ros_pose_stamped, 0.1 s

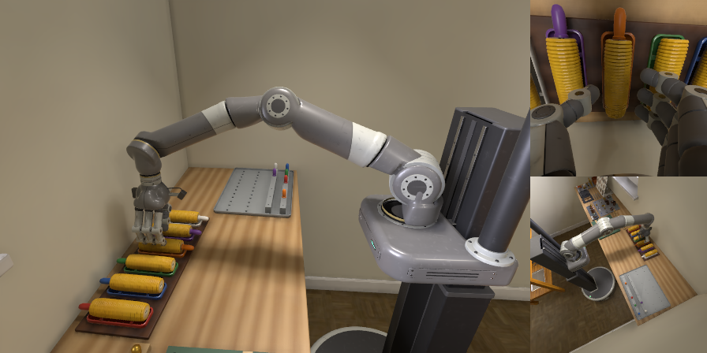R 785 -68 89, 0 5 -100, 8 100 5, 55, tips 0 -40 176, 30 38 178, 0 38 178, -30 38 178. Base. Camera 413 692 660, 4 -90 -43, -100 -4 1
pose: {position: {x: 0.7851, y: -0.0685, z: 0.0886}, orientation: {x: -0.038, y: -0.999, z: -0.027, w: 0.000}}
gripper: {position: 0.0546}
thumb: {thumb_x: 0.0000, thumb_y: -0.0400, thumb_z: 0.1762}
index: {index_x: 0.0303, index_y: 0.0381, index_z: 0.1783}
middle: {middle_x: 0.0000, middle_y: 0.0378, middle_z: 0.1781}
ring: {ring_x: -0.0303, ring_y: 0.0379, ring_z: 0.1784}
base: {forward: 0.0000, left: 0.0000, turn_left: 0.000}

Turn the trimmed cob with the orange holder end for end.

pose: {position: {x: 0.7854, y: -0.0684, z: 0.0736}, orientation: {x: -0.038, y: -0.999, z: -0.027, w: 0.000}}
gripper: {position: 0.0549}
thumb: {thumb_x: 0.0000, thumb_y: -0.0404, thumb_z: 0.1762}
index: {index_x: 0.0303, index_y: 0.0382, index_z: 0.1782}
middle: {middle_x: 0.0000, middle_y: 0.0375, middle_z: 0.1781}
ring: {ring_x: -0.0303, ring_y: 0.0386, ring_z: 0.1783}
